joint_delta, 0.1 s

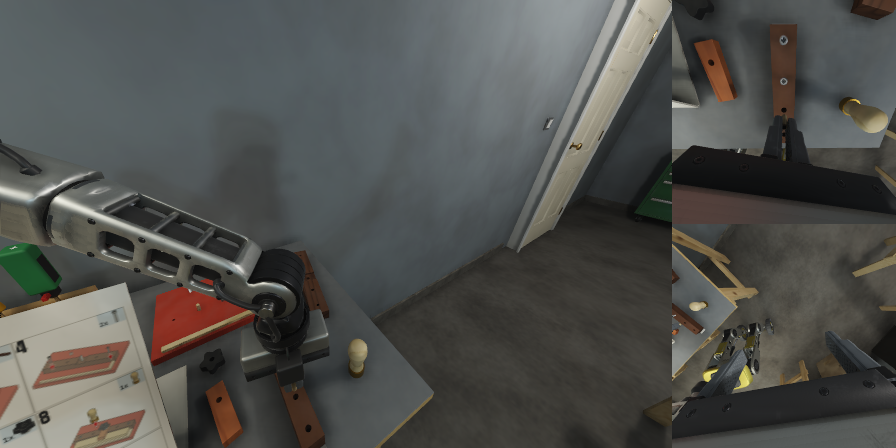R joints 11 138 4 86 137 -106 0, 301 -436 442, 0 0 -100, 0 -100 0, 110. L joints 113 20 -120 120 -82 61 -72, 328 54 92, 1 0 -100, 26 -96 0, 7. Torso joints 443. Base. Head -3 29. Camera 131 -5 483, 88 -4 -48, -5 -100 0

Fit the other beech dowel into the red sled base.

R500500500499500500500500 L512506514501521515490493
